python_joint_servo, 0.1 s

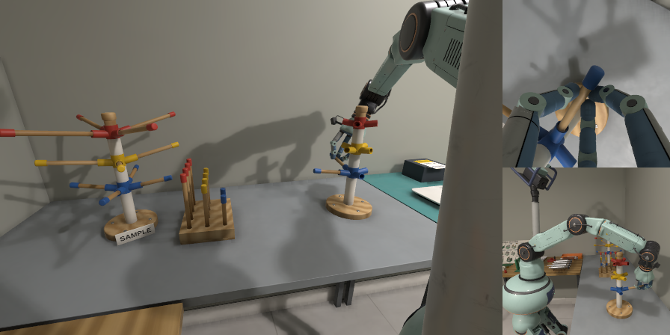R joints 21 53 57 28 72 60, 616 -130 155, 5 41 -91, -1 -91 -41, 10, tips 0 -17 149, 9 6 148, -8 7 147. Torso joints 285. Base. Camera -135 335 401, 93 -16 -33, -18 -98 -2
arm.servo_j([0.360, 0.926, 0.994, 0.483, 1.249, 1.043])
arm.gripper.move(0.010)
arm.move_thumb(0.000, -0.017, 0.149)
arm.move_index(0.009, 0.006, 0.148)
arm.move_middle(-0.008, 0.007, 0.147)
torso.move(0.285)
base.move(0.000, 0.000, 0.000)

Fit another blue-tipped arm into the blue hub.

arm.servo_j([0.367, 0.888, 1.082, 0.489, 1.211, 1.012])
arm.gripper.move(0.000)
arm.move_thumb(0.000, -0.010, 0.146)
arm.move_index(0.008, 0.001, 0.146)
arm.move_middle(-0.008, 0.005, 0.146)
